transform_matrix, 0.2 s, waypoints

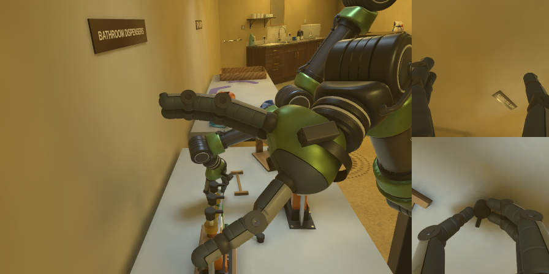R 551 -194 33, 0 0 -100, 65 76 0, 18, tips 0 -17 145, 12 17 147, -12 17 146. L 512 495 521, 96 28 -8, -25 64 -73, 126, tips 0 75 145, 12 -74 147, -12 -74 147. Base. Camera 465 732 653, 12 -92 -37, -99 -10 -7
right matrix: -0.760 0.650 -0.004 0.551 0.650 0.760 0.001 -0.194 0.003 -0.002 -1.000 0.033; gripper: 0.018; thumb: 0.000 -0.017 0.145; index: 0.012 0.017 0.147; middle: -0.012 0.017 0.146
left matrix: 0.152 -0.252 0.956 0.512 -0.714 0.640 0.282 0.495 -0.683 -0.725 -0.083 0.521; gripper: 0.126; thumb: 0.000 0.075 0.145; index: 0.012 -0.074 0.147; middle: -0.012 -0.074 0.147
base: 0.000 0.000 0.000

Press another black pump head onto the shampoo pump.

right matrix: -0.760 0.650 -0.005 0.550 0.650 0.760 0.000 -0.194 0.004 -0.003 -1.000 0.050; gripper: 0.003; thumb: 0.000 -0.010 0.143; index: 0.012 0.011 0.144; middle: -0.012 0.011 0.144
left matrix: 0.151 -0.253 0.956 0.512 -0.713 0.641 0.282 0.495 -0.684 -0.724 -0.084 0.521
